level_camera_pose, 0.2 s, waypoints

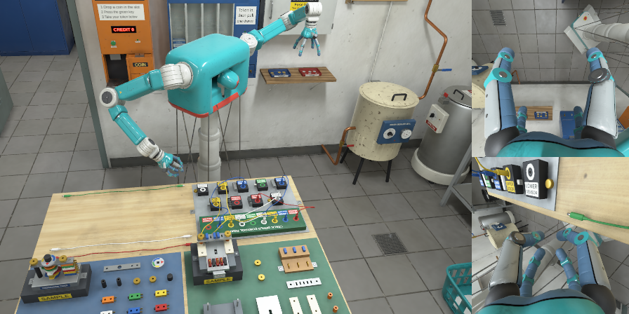R -232 1182 1440, 64 75 16, -68 47 56, 31, tips 0 -22 124, 22 0 123, 0 22 124, -21 0 123. L 413 733 1945, 0 100 0, -59 0 -81, 126, tips 0 73 123, 73 0 123, 0 -73 123, -73 0 123. Base. Camera 1267, 3 60 80, 100 -4 0
R442796610564575516432547556031t500500500i500500500m500500500r500500500 L603683736500600500441500419126t500500500i500500500m500500500r500500500 B500500500

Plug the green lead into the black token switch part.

R442795610564575516432546556030m500501500
